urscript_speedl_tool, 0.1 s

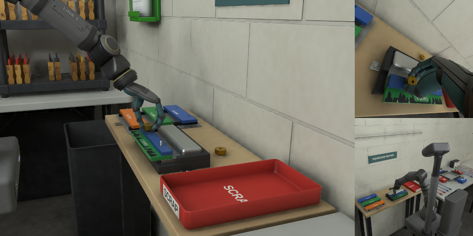R -76 278 912, -1 100 0, 99 1 -15, 18, tips 14 25 104, 19 55 104, 4 57 105. Base. Camera 342, 0 27 96, 100 0 0

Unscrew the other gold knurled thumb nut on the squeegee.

speedl(in_tool([0.005, 0.003, 0.004, -0.03, 0.03, -0.92]), a=5)
rq_move(244)
set_thumb([0.000, 0.000, 0.000])
set_index([0.000, 0.000, 0.000])
set_middle([0.000, 0.000, 0.000])
set_base([0.000, 0.000, 0.00])
